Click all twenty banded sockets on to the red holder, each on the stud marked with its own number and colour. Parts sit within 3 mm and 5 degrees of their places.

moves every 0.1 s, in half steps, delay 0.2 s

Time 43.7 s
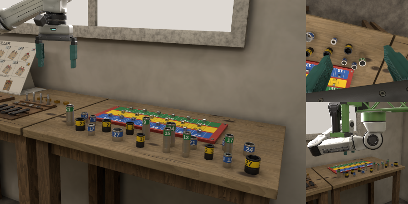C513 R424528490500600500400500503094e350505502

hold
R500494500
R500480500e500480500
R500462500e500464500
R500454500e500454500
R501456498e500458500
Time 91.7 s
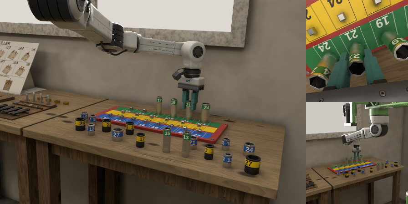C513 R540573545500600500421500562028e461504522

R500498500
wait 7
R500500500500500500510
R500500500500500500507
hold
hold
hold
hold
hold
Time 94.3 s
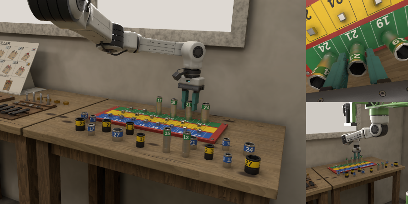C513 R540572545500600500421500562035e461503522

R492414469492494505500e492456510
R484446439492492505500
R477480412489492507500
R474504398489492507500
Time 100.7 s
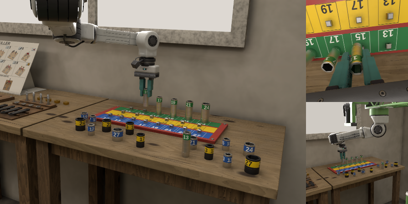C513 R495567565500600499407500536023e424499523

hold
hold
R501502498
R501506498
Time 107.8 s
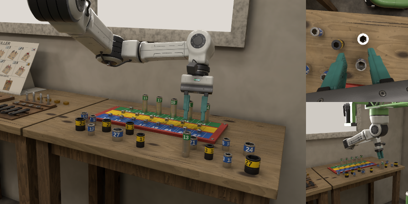C513 R534561464495595469402500517040e463515518

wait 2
R485494482511500498500
R473494462525500496500
R473516462530500494500
R481544476530500494500
R489558489527500495500e526500493
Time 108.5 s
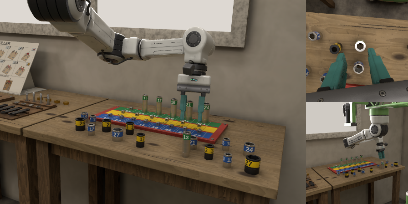C513 R530561459497599483402500517040e465512518

R496558499525500496500
R499550504515500499500
R499538502
R500522500
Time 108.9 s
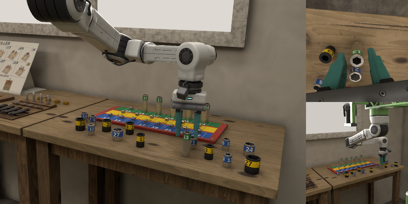C513 R528573458500600500402500517040e470514516

hold
hold
R500498500500500500460
hold
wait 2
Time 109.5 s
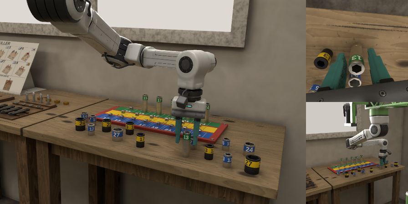C513 R528576458500600500401500517040e469515516

hold
hold
hold
hold
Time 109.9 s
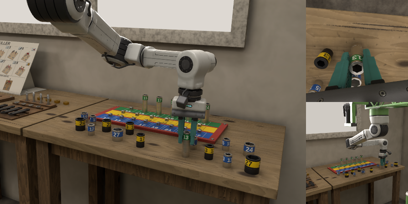C513 R528576458500600500401500517023e469515516

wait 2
R496480511
R488462526500496500500
R476466553500494500500
R466478579500492500500e421472528
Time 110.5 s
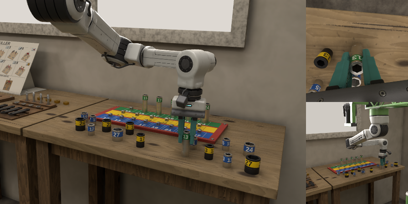C513 R528574460500600500401500517023e467513517

R461486594500490500500e407472527
R460488596500488500500e405476520
R460490596500490500500e410478513
R458490595500490500500e414476508
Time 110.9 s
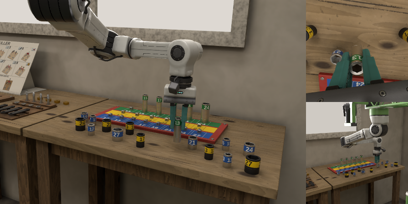C513 R520569476500600500401500510023e449508522

R457490597502490501500e419476504
R459488598502490501500e425480500
R460488596500490500500e431482496
R458490595500488500500e438482494
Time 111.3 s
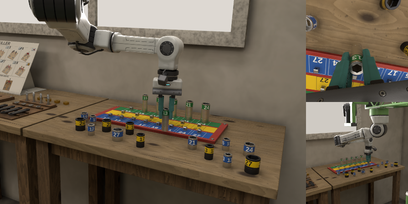C513 R510567500500600500400500502023e431503523

R458490595500488500500e447480493
R460488596500490500500e453482493
R460488596502490501500e458484493
R460490596502490501500e466486494
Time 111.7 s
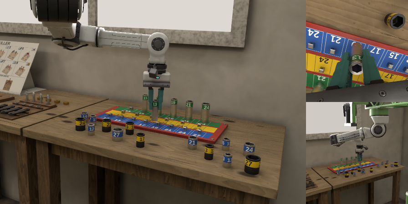C513 R501565521500600500400500494023e419500522

R460488596502490501500e474486495
R460488596500490500500e478486496
R458488595500490500500e484484498
R458490595500490500500e492490499
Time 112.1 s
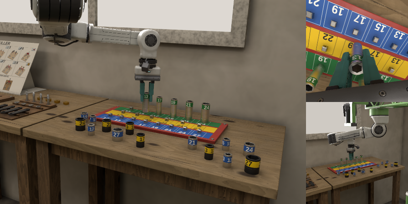C513 R494563539500600500401500487023e413497521

R460488596502490501500e499488502
R461490594503490499500e505490504
R463496587503490499500e507496503
R468506575500490500500e514500503
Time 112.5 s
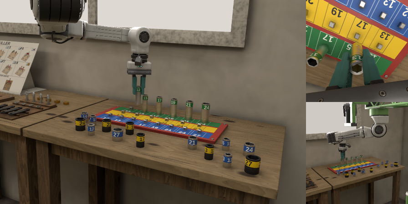C513 R484561562500600500402500479023e413495521

R480526548e518508504
R492540521502496501500
R499530504
R500510500
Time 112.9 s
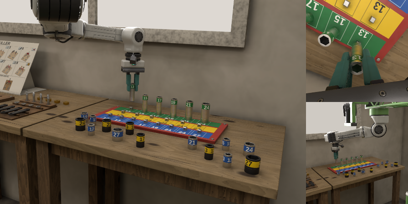C513 R479565573500600500403500474023e416497521

hold
hold
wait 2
R500502500
R500506500498498499500
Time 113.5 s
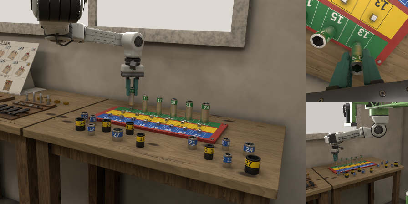C513 R479567574500600500404500474023e416497521

R500510500
R500512500
R500514500
R501514498
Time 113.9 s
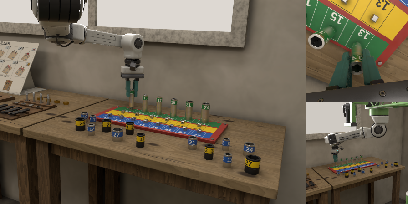C513 R479570574500600500404500473023e416499521

R503512499
R503514499
R500516500
R500516500
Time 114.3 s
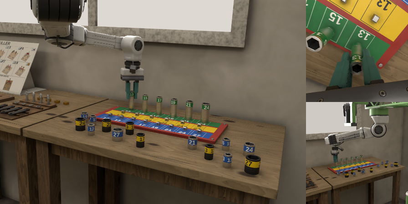C513 R479572574500600499404500473023e417500521

R500518500
R501520498
R501524498
R501526498
R501530498
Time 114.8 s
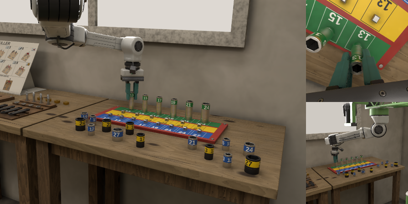C513 R479572574500600499404500473023e417500521

R501526498
R500526500
hold
hold
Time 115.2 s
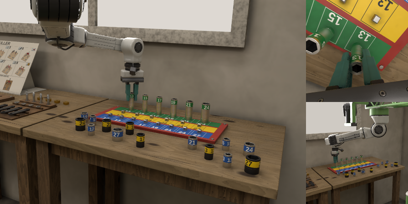C513 R479573574500600500404500473023e417501521

R500510500
R500496500
R500494500
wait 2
R500498500
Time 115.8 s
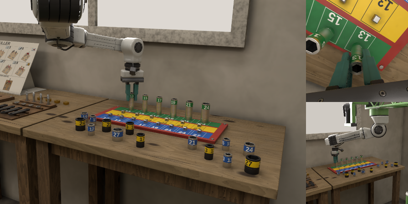C513 R479573574500600500404500473023e417501521

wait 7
R500500500500500500510
R500500500500500500507
hold
hold
hold
hold
hold
